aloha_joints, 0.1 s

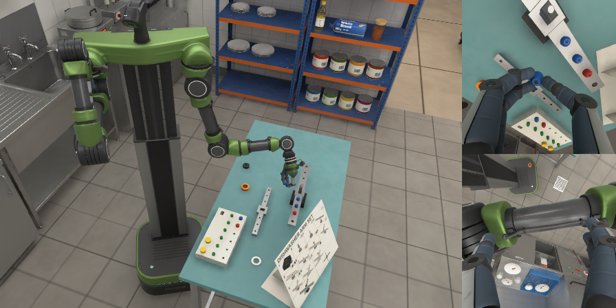R joints -4 81 128 -3 111 2, 253 -201 1659, 0 0 -100, 100 0 0, 126, tips 0 -75 146, 12 74 147, -12 74 147. L joints 78 8 94 36 -83 118, 241 659 1029, 1 -1 -100, 97 25 0, 9, tips 0 12 145, 12 -14 147, -12 -13 147. Torso joints 844. Base. Camera 1488 93 2451, -72 15 -68, 17 98 3
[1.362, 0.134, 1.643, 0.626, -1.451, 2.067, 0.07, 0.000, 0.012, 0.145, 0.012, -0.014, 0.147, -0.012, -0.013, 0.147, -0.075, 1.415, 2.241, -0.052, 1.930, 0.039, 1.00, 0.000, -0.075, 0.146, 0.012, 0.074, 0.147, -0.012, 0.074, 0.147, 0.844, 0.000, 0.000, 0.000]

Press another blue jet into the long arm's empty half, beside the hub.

[1.460, 0.286, 1.412, 0.634, -1.406, 1.986, 0.00, 0.000, -0.005, 0.136, 0.012, 0.001, 0.140, -0.012, 0.002, 0.140, -0.075, 1.415, 2.240, -0.051, 1.930, 0.040, 1.00, 0.000, -0.075, 0.146, 0.012, 0.074, 0.147, -0.012, 0.074, 0.147, 0.844, 0.000, 0.000, 0.000]
